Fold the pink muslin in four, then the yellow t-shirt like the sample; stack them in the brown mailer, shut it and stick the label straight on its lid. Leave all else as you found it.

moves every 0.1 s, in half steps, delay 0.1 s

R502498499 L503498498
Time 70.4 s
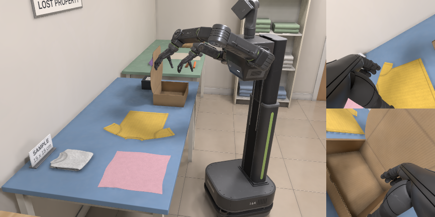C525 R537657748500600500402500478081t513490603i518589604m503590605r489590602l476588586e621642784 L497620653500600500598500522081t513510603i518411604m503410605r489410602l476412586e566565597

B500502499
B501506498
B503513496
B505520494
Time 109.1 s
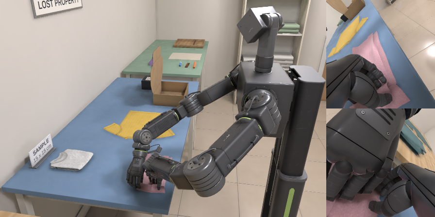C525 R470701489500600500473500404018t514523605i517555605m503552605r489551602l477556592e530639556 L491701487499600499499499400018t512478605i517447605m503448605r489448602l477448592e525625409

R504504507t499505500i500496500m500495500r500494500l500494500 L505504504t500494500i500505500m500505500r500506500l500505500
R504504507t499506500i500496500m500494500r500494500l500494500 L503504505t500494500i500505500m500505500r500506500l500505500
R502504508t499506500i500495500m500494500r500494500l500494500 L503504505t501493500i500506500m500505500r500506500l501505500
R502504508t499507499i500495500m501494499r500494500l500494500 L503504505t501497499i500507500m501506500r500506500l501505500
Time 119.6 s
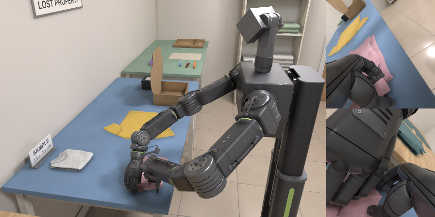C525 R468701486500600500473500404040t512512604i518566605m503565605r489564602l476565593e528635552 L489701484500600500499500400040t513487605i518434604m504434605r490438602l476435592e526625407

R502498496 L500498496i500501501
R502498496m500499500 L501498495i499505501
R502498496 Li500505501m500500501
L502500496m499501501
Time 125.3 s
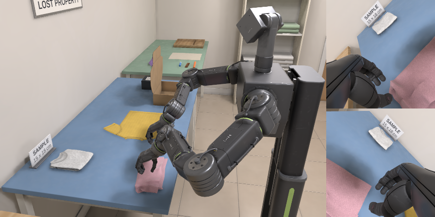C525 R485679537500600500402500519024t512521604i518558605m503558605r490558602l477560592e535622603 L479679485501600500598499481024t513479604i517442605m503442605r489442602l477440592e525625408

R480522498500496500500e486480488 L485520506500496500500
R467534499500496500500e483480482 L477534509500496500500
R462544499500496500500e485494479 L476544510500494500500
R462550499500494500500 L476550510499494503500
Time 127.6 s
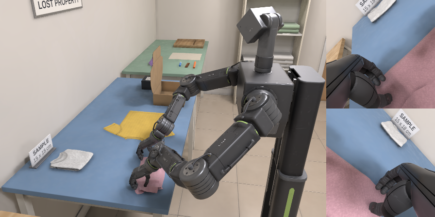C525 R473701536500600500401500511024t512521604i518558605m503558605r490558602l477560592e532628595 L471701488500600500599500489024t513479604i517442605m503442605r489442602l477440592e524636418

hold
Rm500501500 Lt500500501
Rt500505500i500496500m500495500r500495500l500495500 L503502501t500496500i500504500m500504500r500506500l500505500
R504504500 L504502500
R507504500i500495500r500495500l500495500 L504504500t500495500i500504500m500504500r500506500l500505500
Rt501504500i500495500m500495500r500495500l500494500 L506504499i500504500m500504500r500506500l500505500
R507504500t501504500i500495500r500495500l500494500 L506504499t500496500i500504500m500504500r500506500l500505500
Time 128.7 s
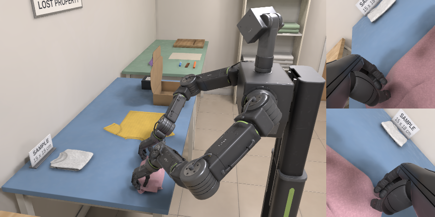C525 R474701536500600500401500511009t512528605i518550606m503548605r490547602l476548592e532628595 L472701488500600500599500489009t512472605i517450605m503451605r489455603l477452592e524636417

Rt501505500i500492499m500495500r500495500l501494500 Lt500495500i500506500m500504500r500505499l500505500
R504504500t501506500i500492498m500495500r500495500 Lt500494500i500506500m500505501l500505500
Rt501506500m500494500r500495500 Lt500493500i500506499m500505500
Rt501504499i499497499m500498499 Li500507498m500506499
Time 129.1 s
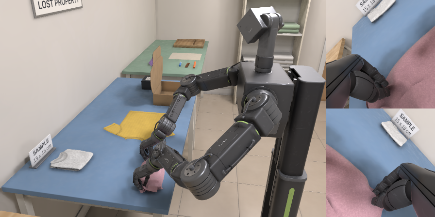C525 R475701536500600500401500511000t512531605i518544606m503543606r490541603l477540592e533628595 L473701488500600500599500489001t513469605i518455606m503455606r489461602l476458592e524636417

Rt502519493i498490496m501494497 Lt501487496i499508497m500504498
Rt504533484i497482492m501490495 Lt502473489i498515494m501508496
Rt506540476i497477488m501487493 Lt505462479i497522489m502511494
Rt506539477m502488493 Lt505459476i497523488m502512494
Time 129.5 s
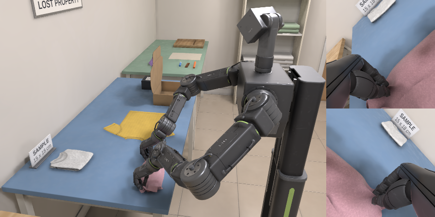C525 R475701536500600500401500511000t512532605i518542606m503542606r490538603l477540592e533628595 L473701488500600500599500489000t513468606i518456606m503457606r489461602l477460592e524636417

Lt505458476i496523488
Lm503511494
hold
R503502501 L503502498
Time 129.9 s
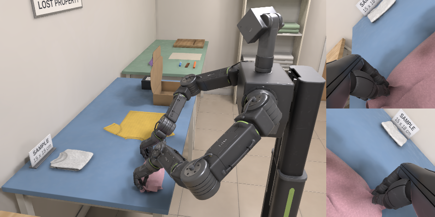C525 R475701536500600500401500511000t512533605i518541605m502542606r490538602l477540592e533628595 L473701488500600500599500489000t513468606i518457606m502458606r489461602l477460592e524636417

R507492500501502502500 L506494499498502501500
R513478499 L508480498499502503500m501512493
R518462499500504504500t506538477 L512464497499504503500
R522450498500504504500 L512448497500504504500
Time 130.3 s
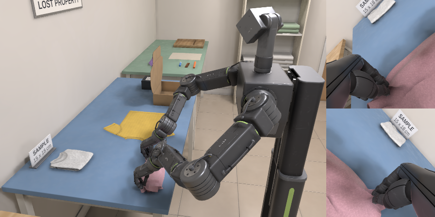C525 R476699536499600500401499512000t512534605i518541605m502542606r490538602l477540592e533628596 L473699487499600500599501488000t513468606i518457606m503458606r489461602l477460592e524636416

R522442498500506504500 L513440499500504504500
R521438499500506504500e497468514 L509436499500504504500
R518436499500506504500e494464510 L504436500500504504500
R516434500500504504500e490452506 L503434501501504506500
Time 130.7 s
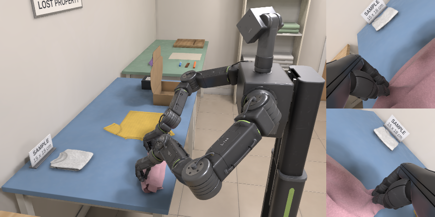C525 R479689536496600501401496515000t512534605i518541605m502542606r490538602l477540592e533624599 L475689487496600500599504485000t513468606i518457606m502459606r489461602l477460592e525632413

R515434498501504506500e487440505 L503434501501504506500
R513434499e486430504 L503434501501504506500
R512434500501502506500e486430497 L503434501500504504500
R507434500501502506500e489426497 L501434502500504504500
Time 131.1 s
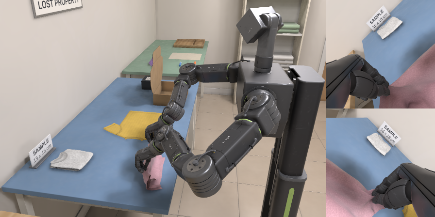C525 R482677535493600501402493517000t512534605i518541605m502542606r490538602l477540592e531614600 L475677487493600501598507483000t513468606i518457606m502459606r489461602l477460592e525628410

R504434502501502506500e492426498 L499434503501502506500
R501436502501502506500e495426496 L497436502501500506500
R501438502e498430492 L493438504501500506500
R499446503502500503500e500436493 L491446505501500506500e489474502
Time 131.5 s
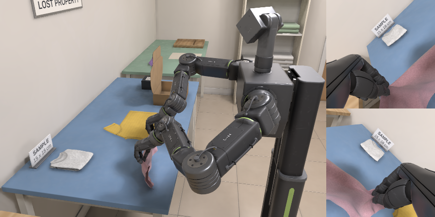C525 R482666535489599502402488518000t512534605i518541605m502542606r490538602l477540592e530601600 L474666487489599502598511482000t513468606i518457606m502459606r489461602l477460592e524623409

R499458503502500503500e501450495 L493458504500500504500e489476502
R499470503e501464495 L495470503e491476501
Le496490500
R503494501
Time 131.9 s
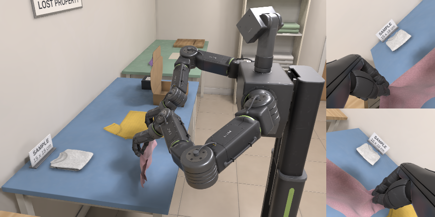C525 R481659536487599503403486518000t512534605i518541605m502542606r490538602l477540592e530591599 L473659488487599502598513482000t513468606i518457606m502459606r489461602l477460592e522619409

hold
hold
L503498501
hold
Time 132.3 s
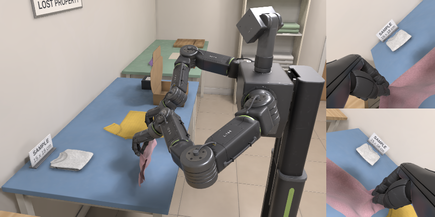C525 R481658536487599503403486518000t512534605i518541605m502542606r490538602l477540592e530590599 L472659488487599502598513482000t513468606i518457606m502459606r489461602l477460592e522619409

hold
hold
hold
hold
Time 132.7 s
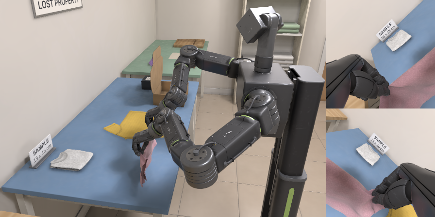C525 R481658536487599503403487518000t512534605i518541605m502542606r490538602l477540592e530590599 L473658488487599502598513482000t513468606i518457606m502459606r489461602l477460592e522619409

hold
hold
hold
hold
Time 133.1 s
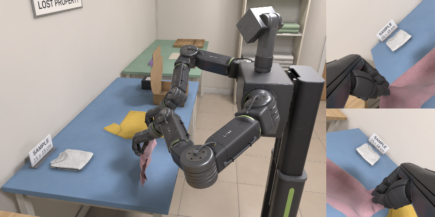C525 R481658536487599503403487518000t512534605i518541605m502542606r490538602l477540592e530590599 L473658488487599502598513482000t513468606i518457606m502459606r489461602l477460592e522619409

hold
hold
R510500501499500503500e501496502 L510498501499500503500
R520500502500500504500e501488497 L520500502500500504500
R531502505500500507500e502478496 L531502505502502508500
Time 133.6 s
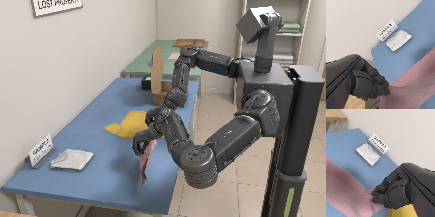C525 R482658536486599503403486518000t512534605i518541605m502542606r490538602l477540592e530590599 L473658488486599502597514482000t513468606i518457606m502459606r489461602l477460592e522619409

R537504508501500509500e502472492 L536504506502502508500
R538510513501500509500e502470492 L539510511501500509500
R537516515502500508500e500474493 L537516515501500509500m502511494
R534530522e499484491 L532530523e495518515
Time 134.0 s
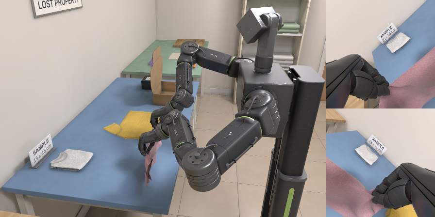C525 R488660537481598503404481518000t511534605i518541605m502542606r490538602l477540592e530586598 L479660489481598503596519482000t513468606i518457606m503459606r489461602l477460592e524620408

R528542523e498502497 L526542524e491516517
R514550520e495518499 L514550520499500498500e490514518
R500550512500500496500 L500550512500500496500
R485550509500500493500 L485550506499500494500
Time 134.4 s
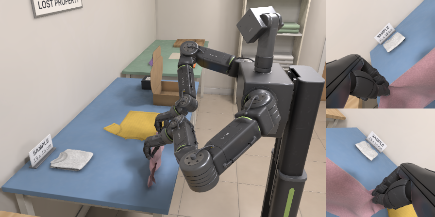C525 R491667541480598503404479518000t511534605i518541605m502542606r490538602l477540592e530585597 L482667493480598503596520482000t513468606i518457606m503459606r489461602l477460592e522623411

R474550506499500491500 L475550505499500491500
R469548507498500492500e496540505 L469548507499500491500
R467546508497500490500 L467546508499500491500
R466544509498500492500 L465544507498500492500
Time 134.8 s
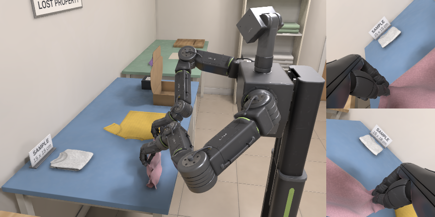C525 R487676542485599503403485518000t511534605i518541605m502542606r490538602l477540592e529591597 L478676494485599503597515482000t513468606i518457606m503459606r489461602l477460592e522626413

R465542507498500492500e496542498 L465542507498500492500
R465542507498500492500e498548501 L465542507498500492500
R463540508498500492500e498546501 L462540506499500494500e487508524
R461540509499500494500e500546500 L461538509500500493500e486506527
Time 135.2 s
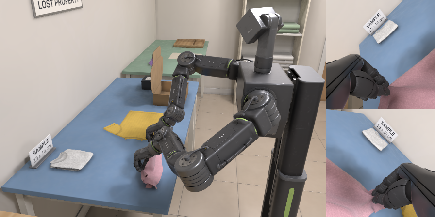C525 R480684543491600502402491518000t512534605i518541605m502542606r490538602l477540592e528598597 L471684495491600501598509482000t513468606i518457606m503459606r489461602l477460592e520629417

R458538508499500494500e501546497 L460538507500500493500e485506530
R458538508499500494500 L460538507499500494500
R457536509499500494500 L457536507499500494500
R458534508499500494500 L457532507499500494500
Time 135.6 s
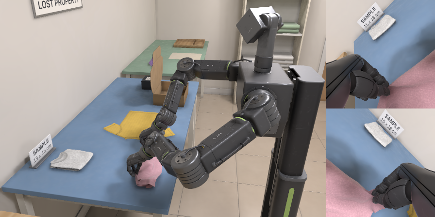C525 R473691544496600501402496518000t512535605i518541605m502542606r490538602l477540592e528606596 L464691496495600501598505482000t513468606i518457606m503459606r489461602l477460592e517630422

R460532507497500495500 L460530507499500494500
R466528506498500497500 L467528508
R475526505499500498500 L475526505499500498500
R484522505 L484524505
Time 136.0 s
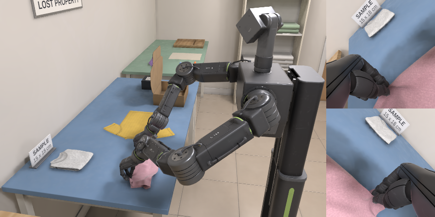C525 R466698546500600500402500519000t512535605i518541605m502542606r490538602l477540592e527611593 L457697498499600500598501481000t513467606i518456606m503459606r489461602l477460592e515632428

R490518503 L489518502500500500500
R494510501 L494510501
R498504501 L498504501
hold
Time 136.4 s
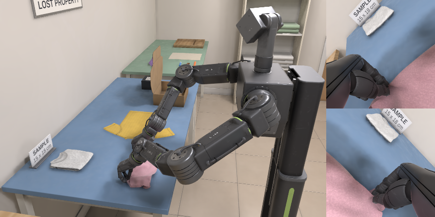C525 R464700546500600500402500518000t512535605i518541605m502542606r490538602l477540592e526613591 L455700498500600500598500481000t513467606i518457606m503458606r489461602l477460592e515633431

hold
R499500503t506533481i497482491m502490495r500502500l499502500 L500500500t505463479i497521489m502509494r500499501l500499500
R497500502t503516492i499498499m501500498r500506500l498509501 L497500499t502481491i499505498m501499498r500492501l499494501
R497500502t501494499i499511500m501511500r499514500l499516500 L496500500t500504498i500492500m501491499r500485501l499485501
R497500502t501485500i499515500m502516501r500515500l500519500 L494500501t500512499i499486500m501489499r500485500l500482500
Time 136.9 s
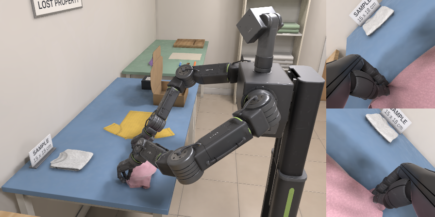C525 R463701546500600500402500519000t511536604i518544606m502544606r490541602l476545593e526614591 L454700498499600500598501481000t513467605i518455606m502456605r489457603l476456592e514633431

R497500502t502482501i499514499m502514500r500515500l501512499 L496498500t500515499i499486499m501486500r501491499l501486499
R497498502t501488501i500509500m501508499r500508500 L496498500t500511500i500491499m500491500r500493499l501494499
R496500500t500496500i500502500m501504499r500504500 L497498499t500504500i500497499
R496500500m500501500 L496500500r500497500
